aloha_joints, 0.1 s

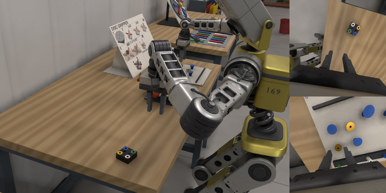R joints 113 75 -120 80 -83 84 5, 427 -512 63, 0 0 -100, 3 100 0, 38. L joints 103 82 -80 131 -73 106 -38, 294 312 164, 0 0 -100, 100 1 0, 33. Torso joints 337. Base. Camera 12 1158 662, 32 -83 -45, -92 -38 5
[1.799, 1.434, -1.396, 2.286, -1.275, 1.853, -0.665, 0.30, 1.977, 1.310, -2.090, 1.392, -1.450, 1.468, 0.079, 0.35, 0.337, 0.000, 0.000, 0.000]

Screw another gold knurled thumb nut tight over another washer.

[1.799, 1.434, -1.396, 2.286, -1.275, 1.853, -0.665, 0.30, 1.971, 1.306, -2.091, 1.389, -1.448, 1.462, 0.088, 0.35, 0.337, 0.000, 0.000, 0.000]
